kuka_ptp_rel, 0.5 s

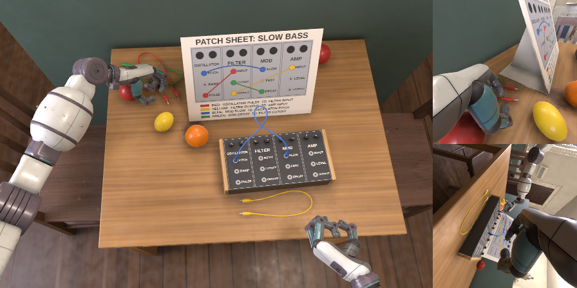R joints 48 49 -2 99 102 -53 -126, 805 -385 170, 93 16 -34, -17 98 0, 12, tips 24 36 134, 26 81 136, 9 54 92. L joints 88 24 -26 43 72 -64 -11, 995 268 20, -12 -50 -86, -98 22 0, 12, tips 24 -36 133, 26 -80 135, 9 -55 93. Torso joints 369. Base. Camera 535 -169 1154, 32 15 -94, 42 -91 0

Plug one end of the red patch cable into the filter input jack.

R: PTP_REL {A1 0.01, A2 0.03, A3 -0.04, A4 0.13, A5 -0.09, A6 0.06, A7 0.13}
R: GRIP(11.4)
L: PTP_REL {A1 0.99, A2 -2.85, A3 -0.44, A4 -4.68, A5 -1.16, A6 2.71, A7 -1.87}
L: GRIP(11.7)
